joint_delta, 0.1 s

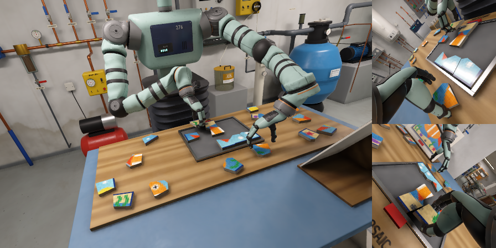R joints 31 18 -60 122 42 -125 107, 340 -2 55, -1 0 -100, 99 13 -1, 38, tips 13 12 104, 18 63 105, 3 62 105. L joints 65 29 -52 43 128 -90 -59, 566 133 52, -1 0 -100, 16 99 0, 69, tips 12 2 105, 18 -80 106, 3 -80 105. Torso joints 281. Base. Camera 999 -242 434, -85 24 -48, 33 94 -10

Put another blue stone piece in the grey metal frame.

R494481492481481491517485t500506499i500496500m500498499 L496498502490489516493501t500501500i500500500m500500500 B500500500
